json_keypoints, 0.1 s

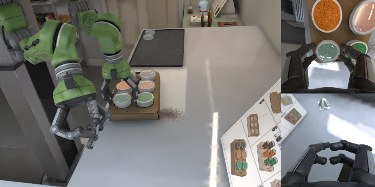R 411 -529 180, 35 -61 -71, -87 -50 0, 0, tips 0 0 147, 18 11 108, -18 11 108, -18 -11 108. L 391 -206 69, 3 1 -100, 99 10 3, 65, tips 18 41 147, 18 -40 147, -18 -40 147, -18 40 147. Base. Camera 618 -856 545, -20 80 -56, 98 17 -9
{"right": {"points": [368.4, -455.8, 265.2, 419.5, -524.0, 180.2, 402.2, -534.0, 180.1], "thumb": [0.4, 0.0, 146.5], "index": [18.4, 11.2, 108.4], "middle": [-18.4, 11.2, 108.2], "ring": [-18.4, -11.3, 108.3]}, "left": {"points": [386.9, -206.6, 189.2, 433.2, -201.8, 70.7, 348.6, -209.9, 67.8], "thumb": [18.5, 40.6, 146.7], "index": [18.4, -40.5, 146.6], "middle": [-18.4, -40.3, 146.6], "ring": [-18.4, 40.2, 146.5]}, "base": [0.0, 0.0, 0.000]}

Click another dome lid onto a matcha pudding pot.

{"right": {"points": [368.1, -455.6, 265.3, 419.2, -523.9, 180.3, 401.9, -533.9, 180.3], "thumb": [0.5, -0.1, 146.6], "index": [18.4, 11.4, 108.6], "middle": [-18.4, 11.3, 108.4], "ring": [-18.4, -11.4, 108.2]}, "left": {"points": [373.8, -207.5, 183.5, 431.7, -202.1, 70.1, 347.3, -210.2, 58.9], "thumb": [18.4, 40.8, 146.7], "index": [18.4, -40.8, 146.7], "middle": [-18.4, -40.7, 146.6], "ring": [-18.4, 41.0, 146.5]}}
